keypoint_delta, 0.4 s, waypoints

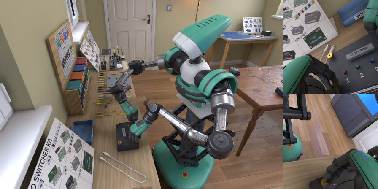R -56 728 838, -1 100 0, 82 0 -57, 4, tips 15 37 124, 24 56 125, 6 54 123, -10 40 66, -21 39 59. L -25 729 679, -1 100 -1, 93 1 37, 3, tips 17 -37 124, 24 -57 125, 6 -53 123, -10 -40 66, -21 -39 60. Base. Camera 805, 0 54 84, 100 -1 0

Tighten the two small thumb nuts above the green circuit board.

R500505501517500514486500486t501501499i501500500m501505504r500500501l500500500 L501506499505501481498501521t497500500i499501501m501493505r500500501l500500500 B500500500
